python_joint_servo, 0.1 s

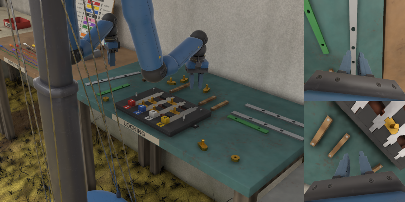R joints -8 11 94 0 -106 -45, 499 -153 77, -1 0 -100, -81 59 1, 28. L joints 19 -5 116 0 -111 -41, 378 320 91, 0 0 -100, 37 93 0, 21. Torso joints 787. Base. Camera -714 -1145 769, 61 65 -44, 73 -69 0
right.servo_j([-0.148, 0.200, 1.637, 0.003, -1.841, -0.792])
right.gripper.move(0.028)
left.servo_j([0.337, -0.086, 2.019, 0.002, -1.933, -0.712])
left.gripper.move(0.021)
torso.move(0.787)
base.move(0.000, 0.000, 0.000)

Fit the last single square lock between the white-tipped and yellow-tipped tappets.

right.servo_j([-0.159, 0.351, 1.423, 0.001, -1.771, -0.798])
left.servo_j([0.337, -0.086, 2.018, 0.002, -1.933, -0.713])
